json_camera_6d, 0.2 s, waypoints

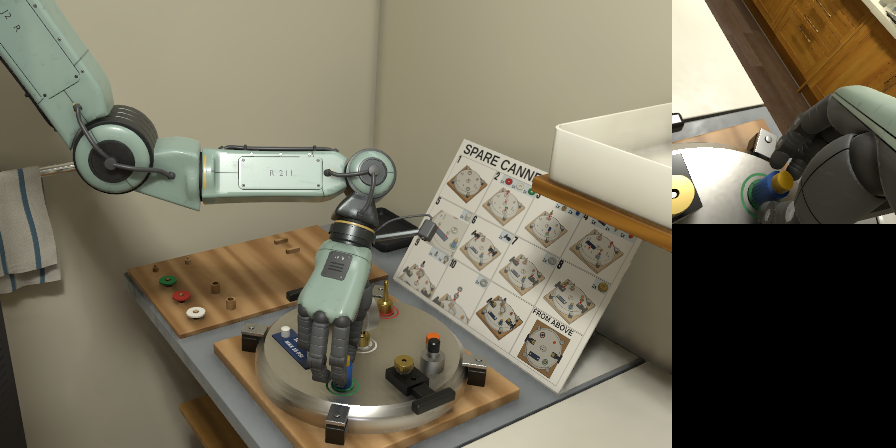R 7 192 1040, -3 91 41, -40 37 -84, 33, tips 20 31 149, 31 82 150, 8 82 150, -13 49 80. Base. Camera 696, 3 -91 -41
{"arm": {"position": [0.007, 0.192, 1.040], "rotation": [0.914, 0.190, -0.358, -0.405, 0.366, -0.838], "gripper": 0.033, "thumb": [0.020, 0.031, 0.149], "index": [0.031, 0.082, 0.150], "middle": [0.008, 0.082, 0.150], "ring": [-0.013, 0.049, 0.080]}, "base": [0.000, 0.000, 0.000]}

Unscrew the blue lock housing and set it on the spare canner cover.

{"arm": {"position": [0.007, 0.195, 1.042], "rotation": [0.914, 0.188, -0.359, -0.405, 0.368, -0.837], "gripper": 0.033, "thumb": [0.020, 0.030, 0.149], "index": [0.031, 0.082, 0.150], "middle": [0.008, 0.083, 0.150], "ring": [-0.013, 0.048, 0.079]}, "base": [0.000, 0.000, 0.000]}
